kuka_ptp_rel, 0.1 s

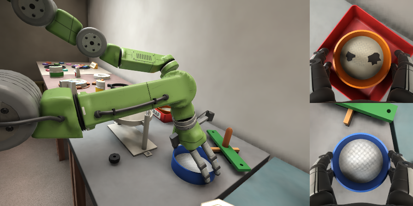R joints 7 -22 43 79 154 88 -117, 526 -250 35, 43 -5 -90, -10 -99 0, 126, tips 19 -73 146, 18 69 147, -18 69 147, -18 -73 145. L joints -15 38 12 35 137 80 -61, 713 111 41, 37 23 -90, 54 -84 0, 126, tips 18 83 141, 18 -82 142, -18 -82 142, -18 82 142. Torso joints 807. Base. Camera 161 -502 355, 56 75 -34, 82 -56 11

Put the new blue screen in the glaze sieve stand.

R: PTP_REL {A1 -0.03, A2 -0.10, A3 0.18, A4 0.14, A5 -0.13, A6 0.28, A7 -0.07}
R: GRIP(111.9)
L: PTP_REL {A1 0.01, A2 -0.30, A3 0.42, A4 0.30, A5 -0.11, A6 0.48, A7 -0.34}
L: GRIP(125.6)
